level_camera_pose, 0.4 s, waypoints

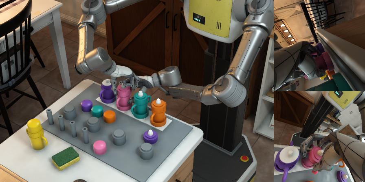R -94 1252 1562, 1 100 -2, 91 0 41, 66, tips 12 10 134, 25 92 136, 7 92 136, -11 44 70. L -93 1312 1567, -68 32 -65, 69 0 -72, 49, tips 13 -17 134, 25 -82 135, 7 -84 135, -11 -84 131. Base. Camera 1366, -2 63 78, 100 3 0
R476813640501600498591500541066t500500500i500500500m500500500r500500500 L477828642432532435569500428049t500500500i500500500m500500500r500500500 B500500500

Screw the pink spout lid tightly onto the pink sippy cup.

R477813641500600499522501598066i500501500 L477828642431532435569500428035t502446478i498533490m499519495r500508499
